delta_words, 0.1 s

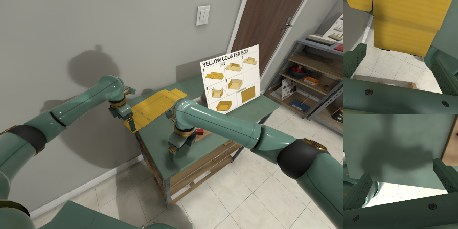R 38 494 267, -3 100 -5, 62 5 78, 103. L -222 498 413, 1 100 -1, 71 -1 -70, 110. Base. Head 16 47. Camera 540, 0 73 68, 100 0 0

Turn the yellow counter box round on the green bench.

L down 4 B500500500 E500500
